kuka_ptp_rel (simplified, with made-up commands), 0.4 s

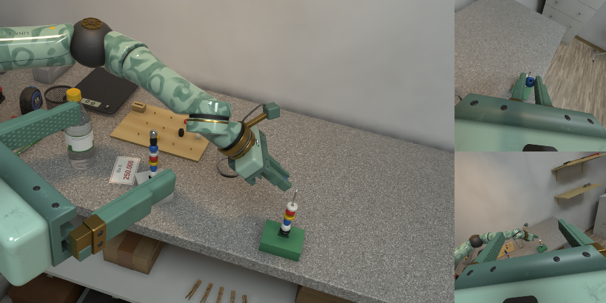R joints 64 66 -1 140 -118 76 16, 373 -215 1447, 80 60 -7, 60 -80 -3, 110. L joints 93 19 -96 73 -146 59 44, 695 65 1101, 74 -16 -65, -21 -98 1, 18. Torso joints 402. Base. Camera 375 -514 1699, 25 73 -64, 97 -23 11

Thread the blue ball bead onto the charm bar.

R: PTP_REL {A1 0.36, A2 -0.01, A3 -0.21, A4 0.12, A5 -0.08, A6 0.12, A7 0.19}
L: PTP_REL {A1 -1.40, A2 -5.03, A3 1.55, A4 -11.50, A5 4.75, A6 -4.07, A7 -6.02}
L: GRIP(12.3)
